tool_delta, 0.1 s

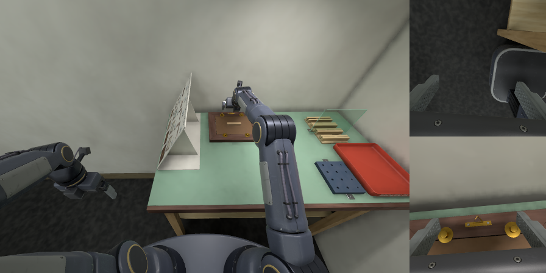R 169 526 747, 0 77 64, 100 0 0, 110. L -385 531 223, 0 100 0, 100 0 0, 110. Base. Head 0 46. Camera 1459, 0 72 69, 100 0 0

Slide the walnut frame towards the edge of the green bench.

R501500511500500500500 L500500500500500500500 E501500
